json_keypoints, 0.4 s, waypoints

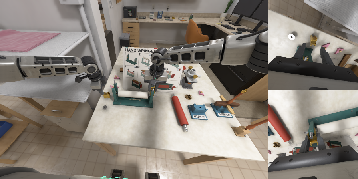R 491 -76 136, 1 0 -100, 3 100 0, 25. L 498 233 109, 21 2 -98, 97 13 21, 50. Base. Head 4 48. Camera 119 6 541, 67 5 -74, 7 -100 0
{"right": {"points": [490.5, -76.2, 255.9, 490.5, -98.7, 136.0, 491.7, -54.2, 135.9]}, "left": {"points": [473.1, 230.3, 226.7, 531.9, 237.7, 116.6, 463.8, 228.7, 102.0]}, "base": [0.0, 0.0, 0.000], "head": [0.071, 0.837]}

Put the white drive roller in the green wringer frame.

{"right": {"points": [490.1, -77.0, 231.0, 489.8, -94.7, 111.1, 490.7, -60.5, 110.9]}, "left": {"points": [472.9, 230.1, 227.1, 531.6, 237.5, 117.0, 463.5, 228.5, 102.4]}, "base": [-0.2, 0.0, 0.000]}
